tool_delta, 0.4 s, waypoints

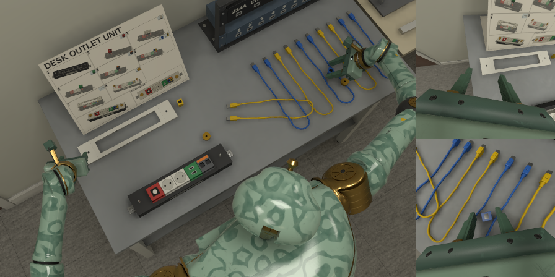R 429 1395 754, -56 81 16, 27 0 96, 43. L -412 1269 388, -11 82 57, 98 1 18, 59. Base. Camera 1430, -1 94 33, 100 1 0

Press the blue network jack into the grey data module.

R498501502500500500500 L500500500 B500500500
